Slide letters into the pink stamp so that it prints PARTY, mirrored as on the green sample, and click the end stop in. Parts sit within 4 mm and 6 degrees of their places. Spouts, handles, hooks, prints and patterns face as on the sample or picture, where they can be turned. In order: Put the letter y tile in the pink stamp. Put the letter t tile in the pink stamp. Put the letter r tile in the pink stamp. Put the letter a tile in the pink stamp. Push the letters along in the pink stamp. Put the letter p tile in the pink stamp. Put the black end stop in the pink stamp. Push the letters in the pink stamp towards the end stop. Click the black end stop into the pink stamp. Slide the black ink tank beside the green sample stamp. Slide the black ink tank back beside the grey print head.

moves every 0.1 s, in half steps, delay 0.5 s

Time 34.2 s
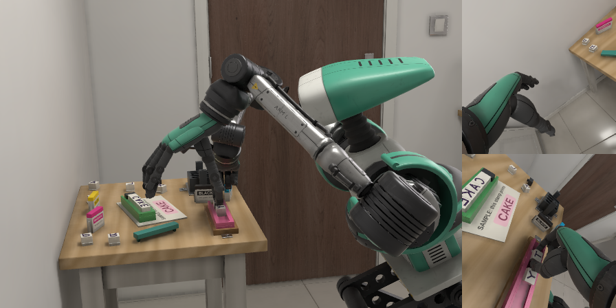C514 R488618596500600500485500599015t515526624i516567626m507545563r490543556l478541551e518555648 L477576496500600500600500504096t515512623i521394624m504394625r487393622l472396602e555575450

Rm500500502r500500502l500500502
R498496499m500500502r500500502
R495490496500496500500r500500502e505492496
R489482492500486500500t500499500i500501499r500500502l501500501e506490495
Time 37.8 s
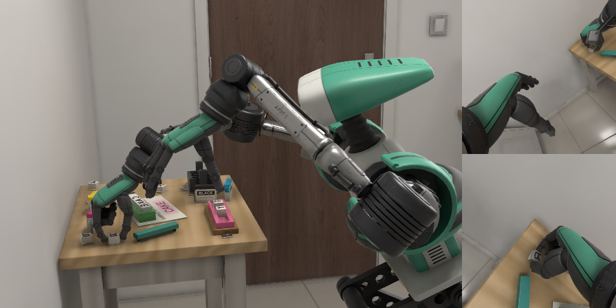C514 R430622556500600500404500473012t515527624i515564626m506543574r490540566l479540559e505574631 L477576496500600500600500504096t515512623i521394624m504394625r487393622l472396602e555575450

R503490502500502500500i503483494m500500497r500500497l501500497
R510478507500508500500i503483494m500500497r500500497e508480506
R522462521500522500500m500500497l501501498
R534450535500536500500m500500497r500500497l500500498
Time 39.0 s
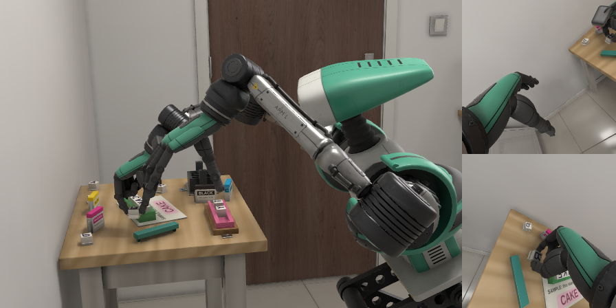C514 R445609570500600499402500520009t515528624i516562625m507544566r490541558l479540553e512561640 L477576496500600500600500504096t515512623i521394624m504394625r487393622l472396602e555575450

R575498574501562498500
R575500574502560497500r499502499e523490534
R572506571502560497500e523492534
R567514568501560498500
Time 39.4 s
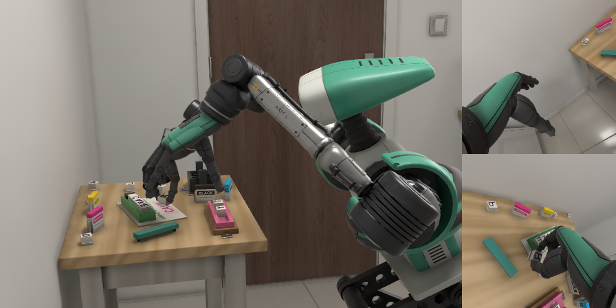C514 R460608586499600499421500561010t515528624i516562625m507545564r490541556l478541552e518556648 L477576496500600500600500504096t515512623i521394624m504394625r487393622l472396602e555575450

R555526557501550498500
R541532542501538498500
R525528523501524498500
R510520510500512497500
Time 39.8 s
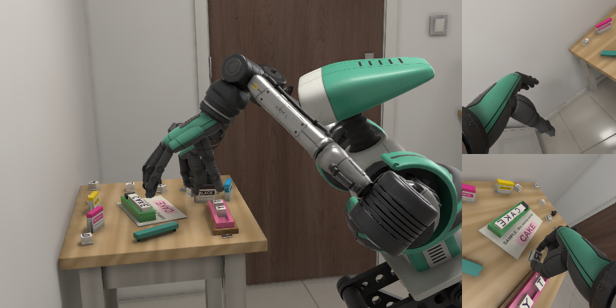C514 R476609602499600499455500590010t515528624i516562625m507545562r490543556l478542551e523554656 L477576496500600500600500504096t515512623i521394624m504394625r487393622l472396602e555575450

R503510502
R502504501
hold
hold
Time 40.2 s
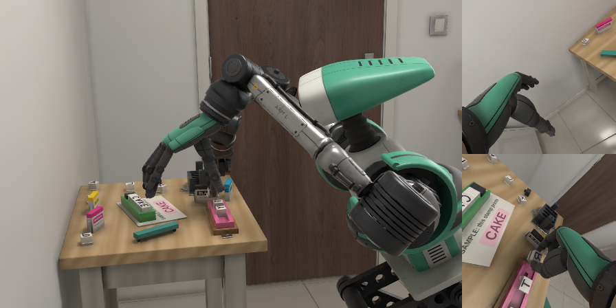C514 R486615611499600500484500599010t515528624i516562625m507545562r490543556l478542551e524556661 L477576496500600500600500504096t515512623i521394624m504394625r487393622l472396602e555575450

hold
R501498496500502500500
R501500491
R501500488
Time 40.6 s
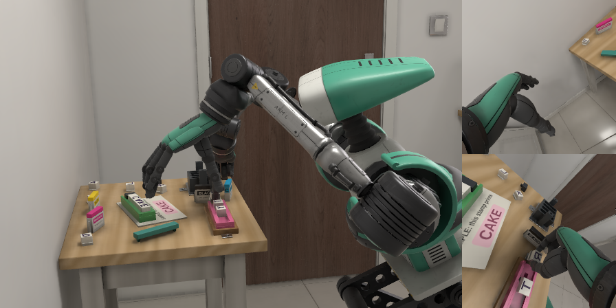C514 R486616611500600499485501599010t515528624i516562625m507545562r490543556l478542551e524557661 L477576496500600500600500504096t515512623i521394624m504394625r487393622l472396602e555575450

R502500487
R501500491t503518495
hold
hold
R503502492
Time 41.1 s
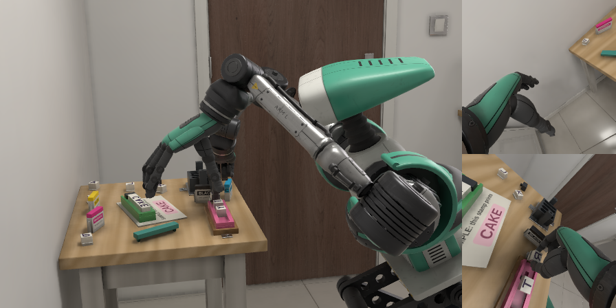C514 R486616610500600499486501599010t515528624i516562625m507545562r490543556l478542551e523557660 L477576496500600500600500504096t515512623i521394624m504394625r487393622l472396602e555575450

R504504484
R505506476
R504506474e491492474
R504504474
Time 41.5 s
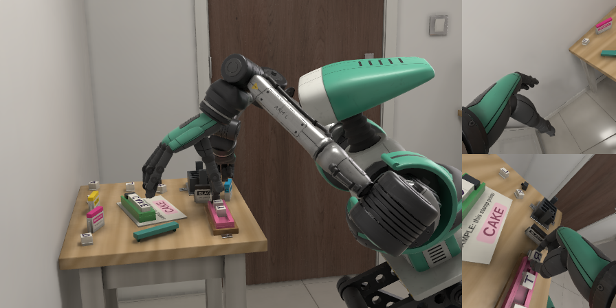C514 R486617608500600499486501599010t516528624i516562625m507545562r490543556l478542551e523557659 L477576496500600500600500504096t515512623i521394624m504394625r487393622l472396602e555575450

R505504472
R504506474e493494473
R503504475e498486472
R505504476500500500500e501484474
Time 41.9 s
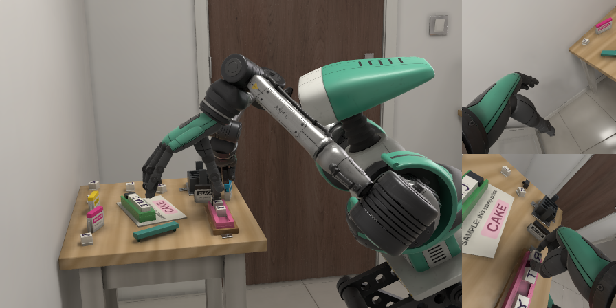C514 R487617603500600499486501599010t516529624i516562625m507545562r490543556l478542551e521556655 L477576496500600500600500504096t515512623i521394624m504394625r487393622l472396602e555575450

R504504481t501513496i502487496e502486477
R503502490t500504499i500495499
R500500497t500499500i500501500 L500498500
Rt500499500i500501500
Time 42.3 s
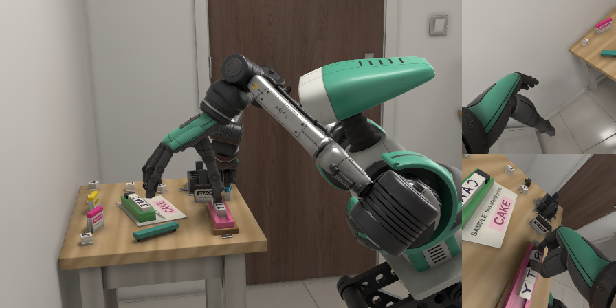C514 R488617598500600500486501599010t516529624i516562625m507545562r490543556l478542551e520554650 L477576496500600500600500504096t515512623i521394624m504394625r487393622l472396602e555575450

Rt500498500i500502500
Rt500498500i500502500
Rt500496500i500504500
hold
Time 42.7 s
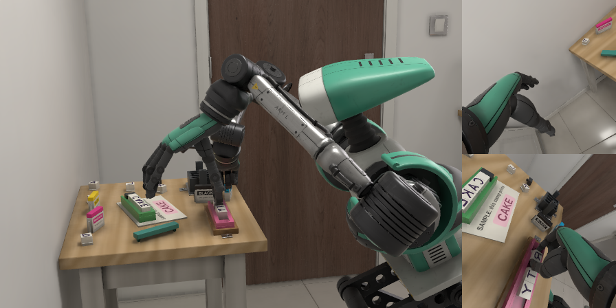C514 R488617596500600500486500599011t516528624i515563625m507545562r490543556l478542551e520552647 L477576495500600500600500504096t515512623i521394624m504394625r487393622l472396602e555575450

Rt500498500i500503500m500500501r500499501l500500501
Rm500499503r500499502
Ri500501500m500499505r500499504l501498503
Ri500501500m500499507l500499503
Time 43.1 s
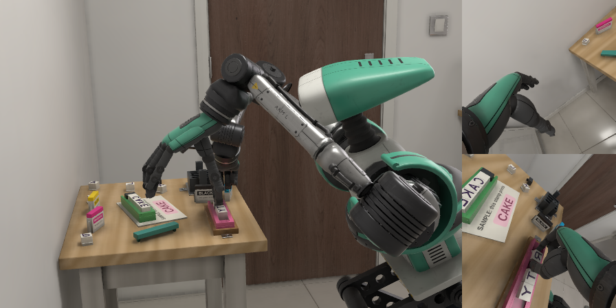C514 R488618596500600500486500599015t516525624i515566625m507545562r490543556l478542551e520552647 L477576496500600500600500504096t515512623i521394624m504394625r487393622l472396602e555575450

R498492503r500500503
R491484509500502503500t499500500i500501500m500500504r500500503l500500503
R476476520500504507500l501500502
R458474534499506509500m500500502r500500502
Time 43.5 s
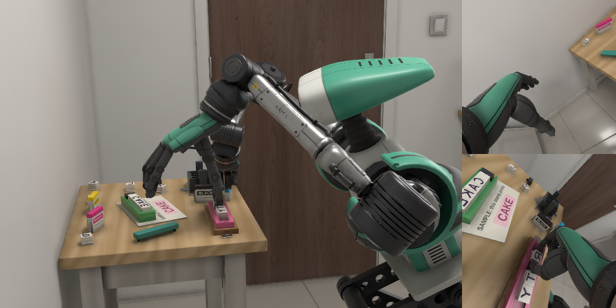C514 R488618596500600500486500599018t516523624i515569625m507544566r490542559l478541553e520552647 L477576496500600500600500504096t515512623i521394624m504394625r487393622l472396602e555575450

R439482547499508512500m500500502r500500502l500500502
R425492557499510514500m500500502r500500502
R420496560498510516500m500500502e504508522
R418498562500510517500r500499501l501500501
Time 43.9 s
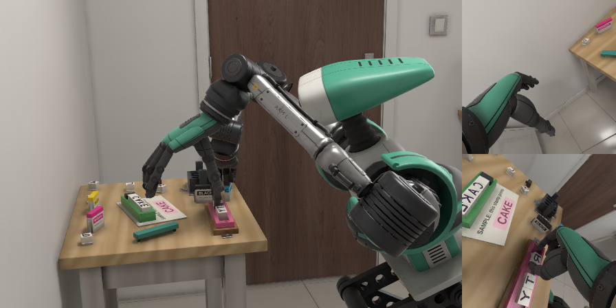C514 R485615598498600500487500599019t515523624i515570625m507544571r490542562l478540556e521551648 L477576495500600500600500504096t515512623i521394624m504394625r487393622l472396602e555575450

R421498562500510517500r500499501
R420500560500510517500l501499501
R417500561502510518500r500499501
R418500562502510518500e493512503
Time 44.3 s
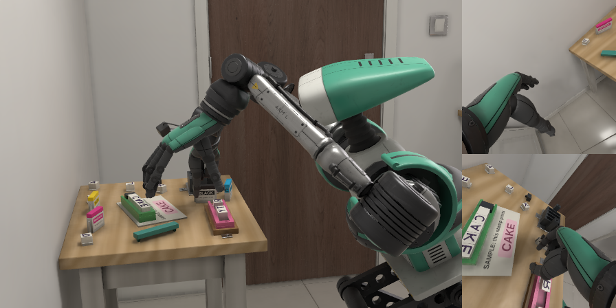C514 R470612609489599499494501600019t515523624i515571625m507544573r490542564l478540558e522553654 L477576496500600500600500504096t515512623i521394624m504394625r487393622l472396602e555575450

R420500560502510518500
R418500559502510518500r500500501e482530502
R415500560502510518500
R417500561502510518500
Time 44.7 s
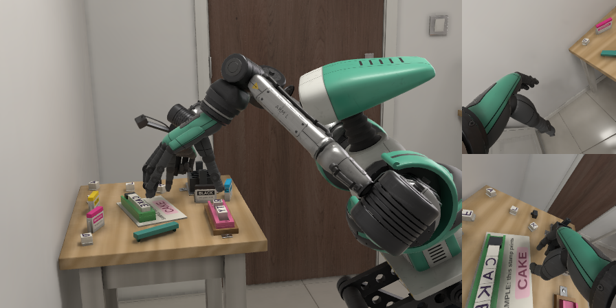C514 R452612623477597500502500600019t515523624i515571625m507543574r490541565l479540559e521557657 L477576496500600500600500504096t515512623i521394624m504394625r487393622l472396602e555575450

R418500559502510518500
R418500559502510518500
R416500558503510517500
R417502556504510518500
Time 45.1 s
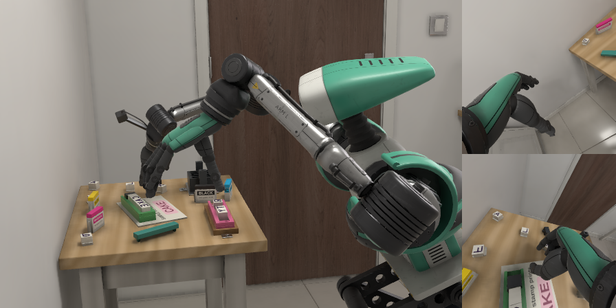C514 R433612637465594504510500599019t515523624i515571625m507543574r490540566l479539559e518562656 L477576496500600500600500504096t515512623i521394624m504394625r487393622l472396602e555575450

R425510549504508518500
R436516540503508517500
R456518527502506511500
R474514516501502508500
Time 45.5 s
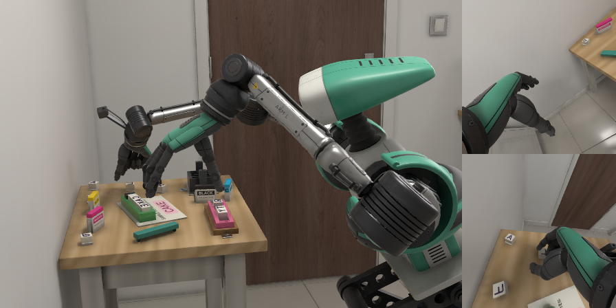C514 R413612652454588509519500598019t515523624i515571625m507543574r490540566l479539559e512568651 L477576496500600500600500504096t515512623i521394624m504394625r487393622l472396602e555575450

R488508506
hold
hold
hold
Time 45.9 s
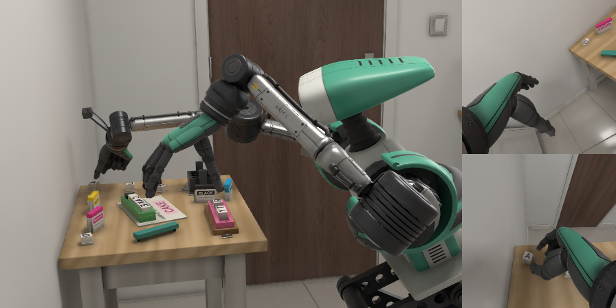C514 R402615660448584513524500597019t515523624i515571625m507543574r490540566l479539559e505578640 L477576496500600500600500504096t515512623i521394624m504394625r487393622l472396602e555575450

R496502499
R493506500500502500500
R491508499
R491510499
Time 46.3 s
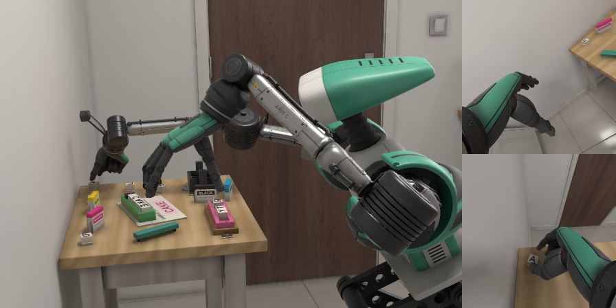C514 R400616661446583513524500597019t515523624i515571625m507543574r490540566l479539559e505580639 L477576496500600500600500504096t515512623i521394624m504394625r487393622l472396602e555575450

R494516501
R499522502t500501501i500497500
R500516500t500504501i500495500
R500508500t500504500i500495500
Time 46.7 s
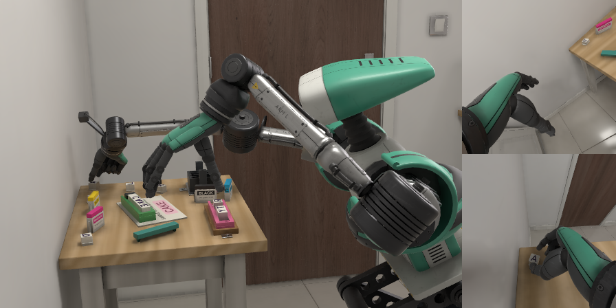C514 R398618661446583514525500597019t515523624i515571625m507543574r490540566l479539559e504583634 L477576496500600500600500504096t515512623i521394624m504394625r487393622l472396602e555575450

Rt500506500i500495500
Rt500506500i500495500
Ri500495500
Rt500501499i500498499
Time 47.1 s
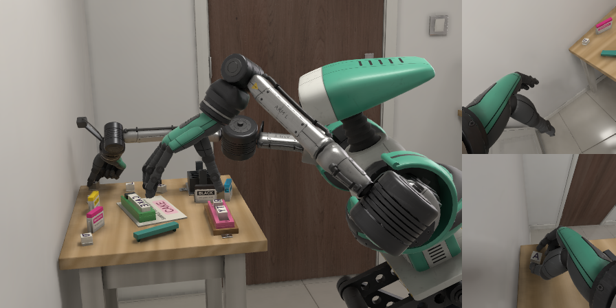C514 R398621661446583514525500597017t515524625i515568626m507543574r490540566l479539559e503586633 L477576496500600500600500504096t515512623i521394624m504394625r487393622l472396602e555575450

Rt500507497i501491497m500500499r500500499l500500499
Rt501515495i502485495m500500497r500500497l500500497
Rt502519494i503482494l501500497
R504490498500496500500m500500497r500500497
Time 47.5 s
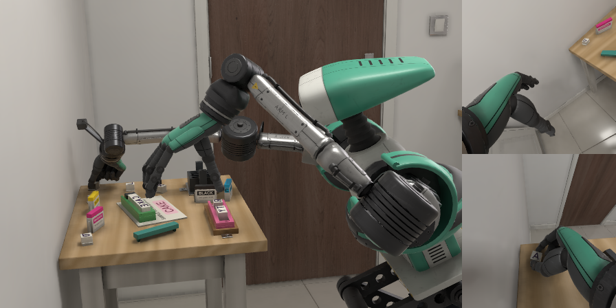C514 R398622661446583514525500597009t515529625i515564626m507544574r490540566l479539559e503586632 L477576496500600500600500504096t515512623i521394624m504394625r487393622l472396602e555575450

R511480495500492500500m500500497r500500497l501501498
R523470492500484500500m500500497l501501498
R533466485500476500500m500500497r500500497l500500498
R546466477500468500500m500500497l500500498
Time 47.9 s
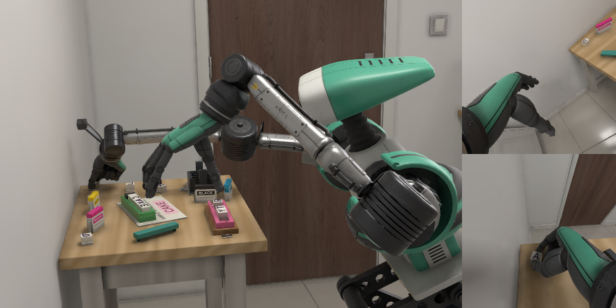C514 R398622661446583514525500597008t515530624i515562625m507544572r490540564l479540557e503586632 L477576496500600500600500504096t515512623i521394624m504394625r487393622l472396602e555575450

R561474467501460498500m500500497r500501497l500500498
R571484460500454497500
R578492453498448499500m500500497r500501498l500501498
R586496449498444499500
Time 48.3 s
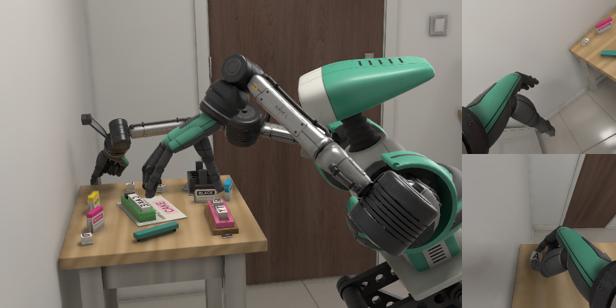C514 R402616659444583508514500599008t515530624i516562625m507544568r490540561l479540554e508576648 L477576496500600500600500504096t515512623i521394624m504394625r487393622l472396602e555575450

R587498447500444497500m500501498r500501498e572528584
R586498446500444497500e568540573
R586500446500444497500e566540562
R586496446500444500500r499501499l500501500
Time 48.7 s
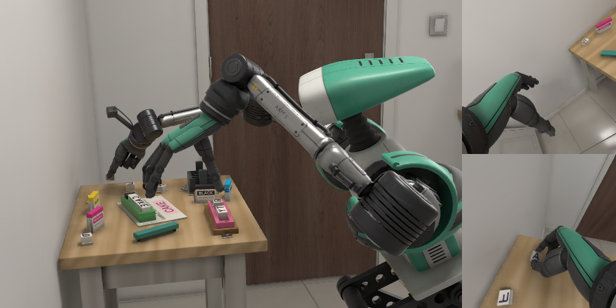C514 R419612648445583487476500597008t515530624i516562625m507544564r490541558l478541552e523569670 L477576496500600500600500504096t515512623i521394624m504394625r487393622l472396602e555575450

R586498446498444499500
R584498445500444497500
R583498446500442497500
R583498446498442499500
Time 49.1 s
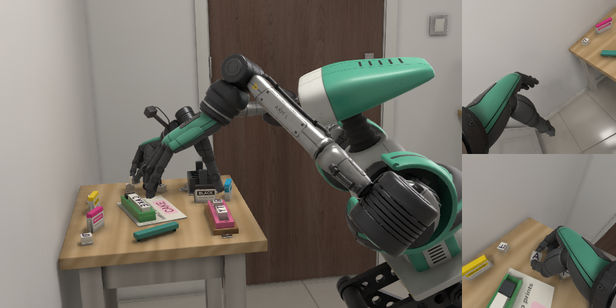C514 R438611636456583466439500579008t515530624i516562625m507545563r490542556l478541551e538576686 L477576496500600500600500504096t515512623i521394624m504394625r487393622l472396602e555575450

R586498446498444499500
R584498445500444500500
R583498444501444498500
R579500446500446497500
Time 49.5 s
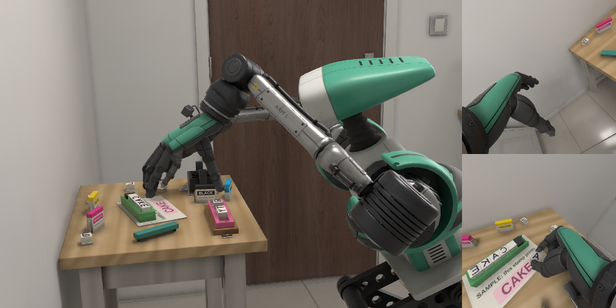C514 R457611623473583451412500548008t515530624i516562625m507545563r489543556l478542551e550583694 L477576496500600500600500504096t515512623i521394624m504394625r487393622l472396602e555575450

R568506453498452499500
R554510463498462499500
R534512477498476499500
R515510489500488500500
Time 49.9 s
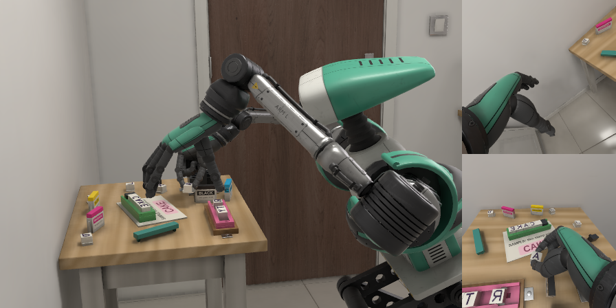C514 R474610612492583445401499514008t515530624i516562625m507545563r489543556l478542551e559589697 L477576496500600500600500504096t515512623i521394624m504394625r487393622l472396602e555575450

R505506496501494498500
hold
hold
R500500500500502493500
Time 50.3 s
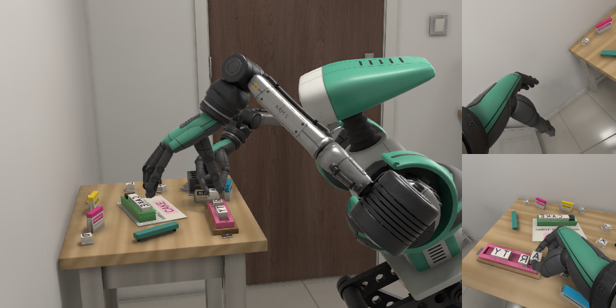C514 R486612604507583445401500487008t515530624i516562625m507545563r489543556l478542551e561591698 L477576496500600500600500504096t515512623i521394624m504394625r487393622l472396602e555575450

R498502499502504484500
R496502499504504481500
R494502498504504481500
R494504498504504481500
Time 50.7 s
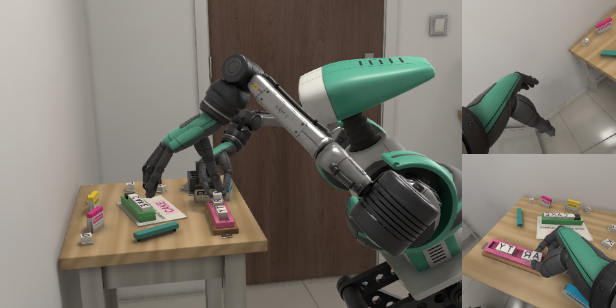C514 R487613604509583445401500484008t515530624i516562625m507545563r489543556l478542551e561591698 L477576496500600500600500504096t515512623i521394624m504394625r487393622l472396602e555575450

R496508499504502481500
R493508500
R491504499
R498502499499500509500
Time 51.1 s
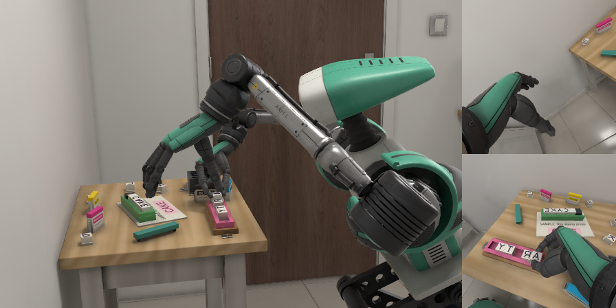C514 R487614603518582446402514487008t515530624i516562625m507545563r489543556l478542551e556588696 L477576496500600500600500504096t515512623i521394624m504394625r487393622l472396602e555575450

R504504501496500519500t502514496i502487496
R510506503495500528500t500505499i500496499
R512506504495500531500t499500500i500501500
R509502501496500522500t500499500i500501500
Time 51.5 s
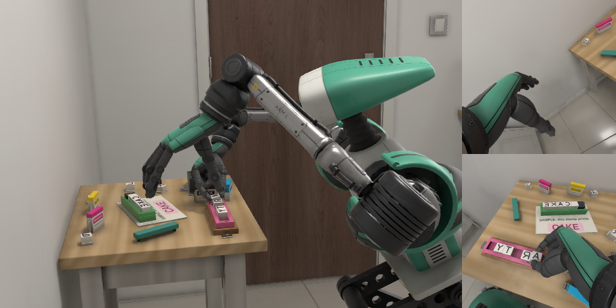C514 R485615603525581448403522488008t515530624i516561625m507545563r489543556l478542551e552586695 L477576496500600500600500504096t515512623i521394624m504394625r487393622l472396602e555575450

Rt500498500i500502500
Rt500498500i500502500
Rt500496500i500503500
hold
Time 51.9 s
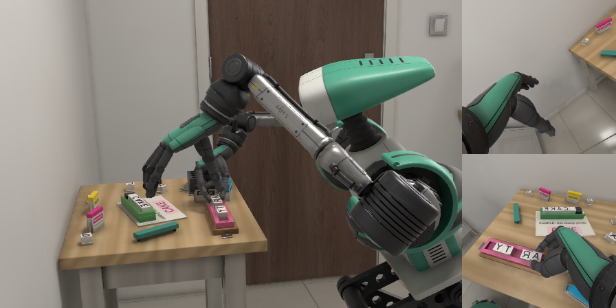C514 R486616603510583445401504488010t515529624i515562625m507545563r489543556l478542551e560591697 L477576496500600500600500504096t515512623i521394624m504394625r487393622l472396602e555575450

hold
R500500510t500500499
R499500522t500501500
R499502529
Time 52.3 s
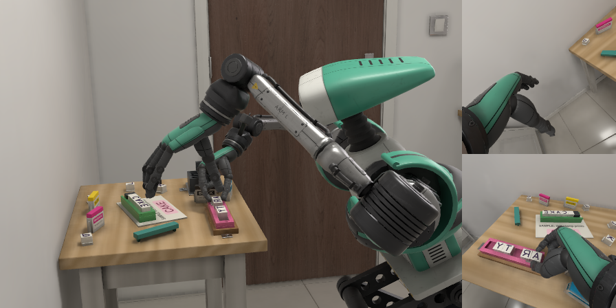C514 R487616603507583445401500488013t515527624i515565625m507545563r489543556l478542551e561591698 L477576496500600500600500504096t515512623i521394624m504394625r487393622l472396602e555575450

R501502530
R512502524
R525500513i500502500m500499504r500500503l501498502
R525504503t500499500m500498507r500499504l500499503
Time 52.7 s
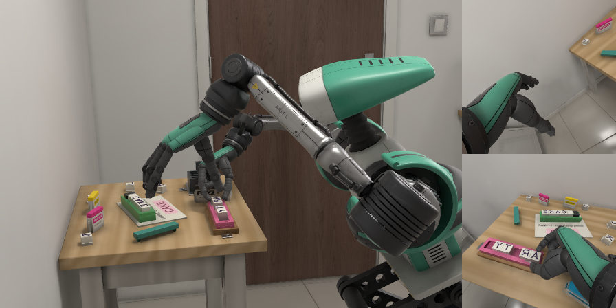C514 R487616606507583445401500488015t515525624i516566625m507545563r489543556l478542551e563592698 L477576495500600500600500504096t515512623i521394624m504394625r487393622l472396602e555575450

R517508497m499498507r500498507l501498505
R509508491m499500506l500499503
R505504486r500500504
R504500484m500500502r500500502l500500502
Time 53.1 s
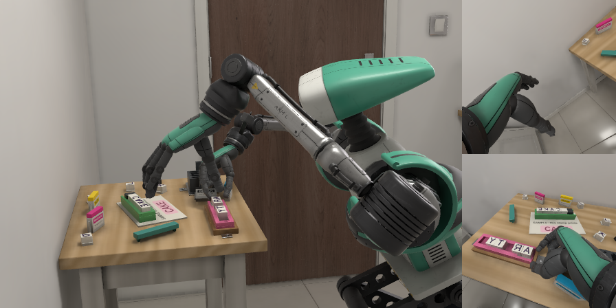C514 R490617611506583445401500488015t515526624i516568625m507544565r490542557l478541552e569596699 L477576496500600500600500504096t515512623i521394624m504394625r487393622l472396602e555575450

R503498482m500500502r500500502
R504500481
R504500481r500500502l501500502
R504498481
